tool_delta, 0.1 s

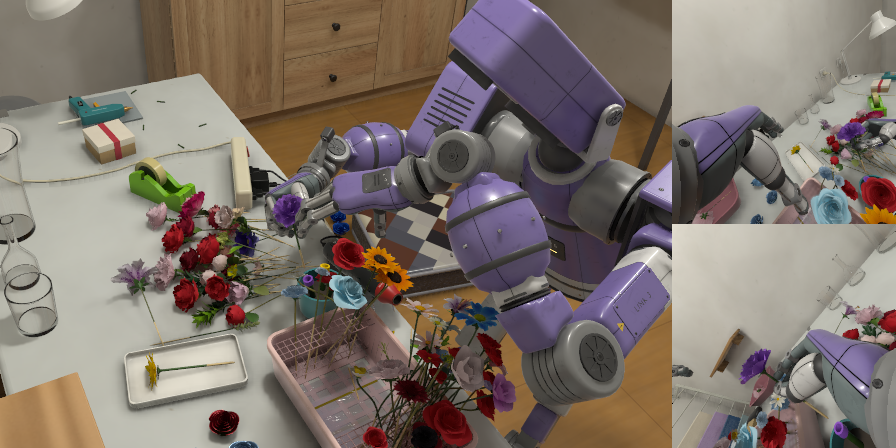R -28 831 1006, 21 3 -98, -97 15 -21, 1, tips 15 37 124, 24 54 125, 6 53 126, -10 41 64. L 50 686 839, -21 95 21, 98 20 6, 96, tips 15 12 123, 21 -106 124, 4 -106 125, -13 -107 122. Base. Camera 1737, 4 63 77, 100 -6 0

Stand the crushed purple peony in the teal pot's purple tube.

R497499501500500500499t500502499i500499500m500499500r500500500 L500500500 B500500500
